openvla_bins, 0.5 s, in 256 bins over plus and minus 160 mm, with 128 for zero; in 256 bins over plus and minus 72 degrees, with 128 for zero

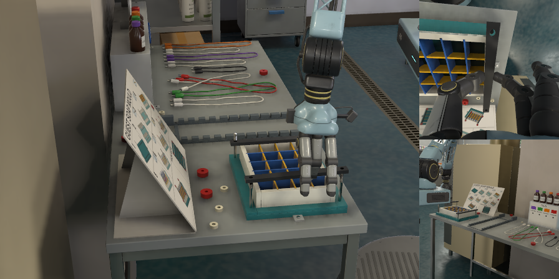R 232 72 1510, -7 92 38, 12 39 -91, 13, tips 0 -20 175, 30 97 176, 0 17 177, -30 94 176. Base. Camera 1736, -2 -90 -44

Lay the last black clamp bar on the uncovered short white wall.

128 135 131 128 128 128 0 128 128 128 128 128 128 128 128 128 128 128 128 128 128 128
